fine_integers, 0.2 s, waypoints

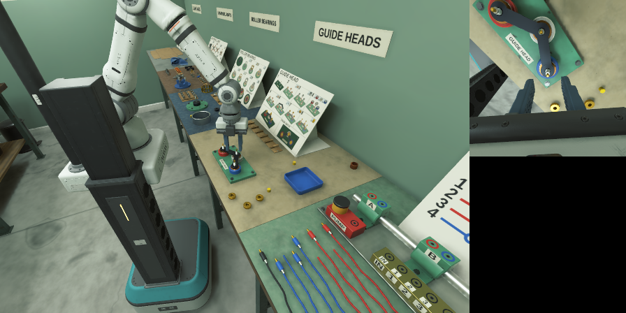R -59 -427 130, 0 0 -100, -25 -97 1, 40. Base. Camera -805 -400 637, 80 -3 -59, -8 -99 -6
-5914,-42716,13022,31127,-3889,-64,3965,0,0,0

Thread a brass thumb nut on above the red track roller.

-11353,-41596,13194,31087,-4522,-42,3965,7,0,1
